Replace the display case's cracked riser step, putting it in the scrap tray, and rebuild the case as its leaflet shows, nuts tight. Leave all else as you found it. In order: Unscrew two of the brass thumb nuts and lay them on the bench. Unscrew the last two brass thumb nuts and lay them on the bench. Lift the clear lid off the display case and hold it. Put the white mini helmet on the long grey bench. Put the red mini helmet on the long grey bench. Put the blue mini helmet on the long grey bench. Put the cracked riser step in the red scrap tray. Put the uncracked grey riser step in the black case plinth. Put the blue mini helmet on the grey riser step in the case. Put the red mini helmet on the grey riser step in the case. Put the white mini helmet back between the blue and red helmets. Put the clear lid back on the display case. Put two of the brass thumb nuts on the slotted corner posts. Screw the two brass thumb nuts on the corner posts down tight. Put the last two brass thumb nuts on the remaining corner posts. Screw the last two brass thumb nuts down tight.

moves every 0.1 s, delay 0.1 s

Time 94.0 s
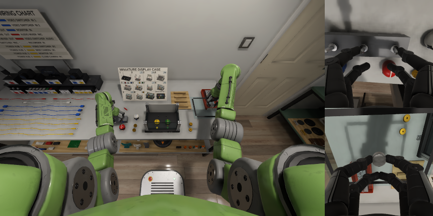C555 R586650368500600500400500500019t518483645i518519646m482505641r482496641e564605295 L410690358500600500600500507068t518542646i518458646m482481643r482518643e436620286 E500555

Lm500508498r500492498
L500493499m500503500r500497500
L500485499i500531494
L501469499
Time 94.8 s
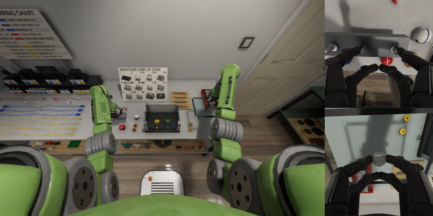C555 R586650368500600500400500500019t518483645i518519646m482505641r482496641e564605295 L413669358500600501600500506067t518542646i518458646m482492640r482508640e438611284 E500555

L547437502499501500500
L559450502
L566465503499501499500
L570482503499502499500
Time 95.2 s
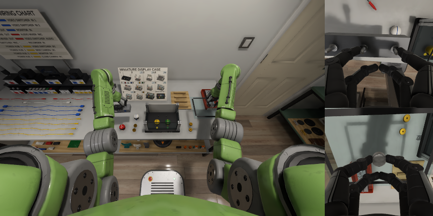C555 R586650368500600500400500500019t518483645i518519646m482505641r482496641e564605295 L433647360499600501600501505067t518542646i518458646m482492640r482508640e446602285 E500555

L570493503
L570498503
L570498503500502499500
L569499503
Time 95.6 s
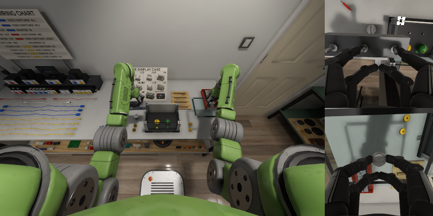C555 R586650368500600500400500500019t518483645i518519646m482505641r482496641e564605295 L462644362500600500600500503067t518542646i518458646m482492640r482508640e456601288 E500555

L569499502
L568499502501501499500
L564498502501502499500
L555498502
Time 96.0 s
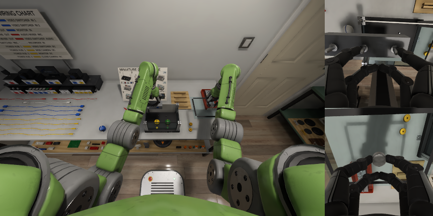C555 R586650368500600500400500500019t518483645i518519646m482505641r482496641e564605295 L490644363500600500600500501067t518542646i518458646m482492640r482508640e467601293 E500555

L545498501
L529499500
L516498500501501499500
L506498499
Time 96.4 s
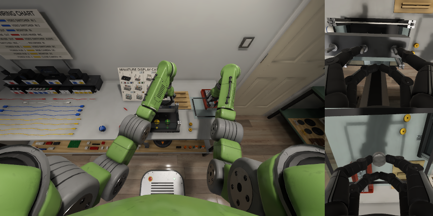C555 R586650368500600500400500500019t518483645i518519646m482505641r482496641e563605295 L506644364500600500600500500067t518542646i518458646m482492640r482508640e474600296 E500555

hold
hold
hold
L499499499
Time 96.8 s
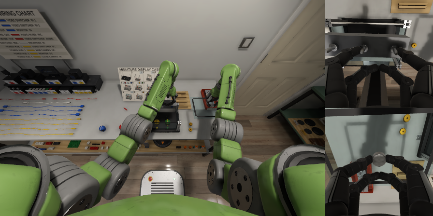C555 R586650368500600500400500500019t518483645i518519646m482505641r482496641e564605295 L508644364501600500600499499067t518542646i518458646m482492640r482508640e475600296 E500555

hold
L498503499500500501500
L497510500499499502500
L498522500
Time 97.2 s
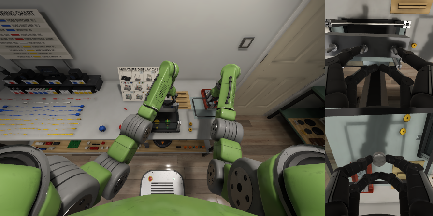C555 R586650368500600500400500500019t518483645i518519646m482505641r482496641e564605295 L508645364500600500600500500067t518542646i518458646m482492640r482508640e475600297 E500555

L498534500
L499542499500500500500
L499544498
L499541498
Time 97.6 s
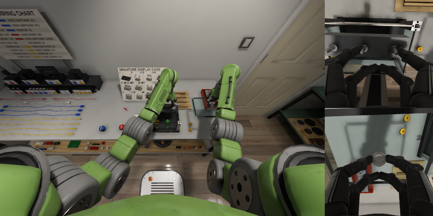C555 R586650368500600500400500500019t518483645i518519646m482505641r482496641e564605295 L508660365498600498600502500067t518542646i518458646m482492640r482508640e475609296 E500555

L499537498
L499529499
L499523498
L498516499
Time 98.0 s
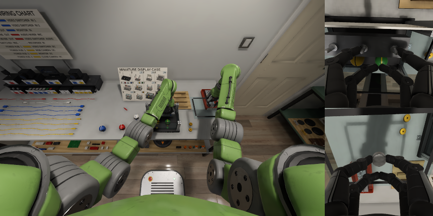C555 R586650368500600500400500500019t518483645i518519646m482505641r482496641e564605295 L508675365498600498600502500067t518542646i518458646m482492640r482508640e474614296 E500555

L498510499
L499505499
hold
hold
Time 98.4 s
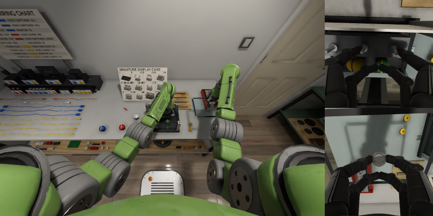C555 R586650368500600500400500500019t518483645i518519646m482505641r482496641e564605295 L508679365499600498600501500067t518542646i518458646m482492640r482508640e474616296 E500555

hold
hold
L498498498
hold
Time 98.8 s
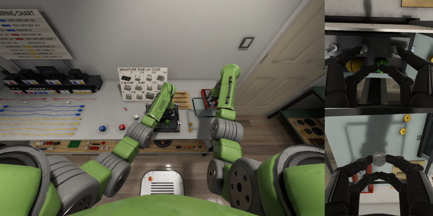C555 R586650368500600500400500500019t518483645i518519646m482505641r482496641e564605295 L508679365499600499600501500067t518542646i518458646m482492640r482508640e474616295 E500555

hold
hold
hold
L499501499
L499503499
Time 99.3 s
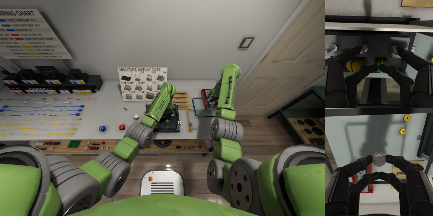C555 R586650368500600500400500500019t518483645i518519646m482505641r482496641e564605295 L507679365499600499600501500067t518542646i518458646m482492640r482508640e474616295 E500555

L499504498
L499504498500500500500
L499504499
L499504499
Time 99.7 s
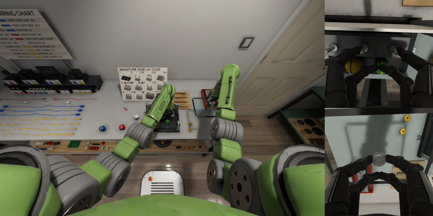C555 R586650368500600500400500500019t518483645i518519646m482505641r482496641e564605295 L507681364499600498600501500067t518542646i518458646m482492640r482508640e474616296 E500555

L499504499
L499504499
L499504499
L499503498
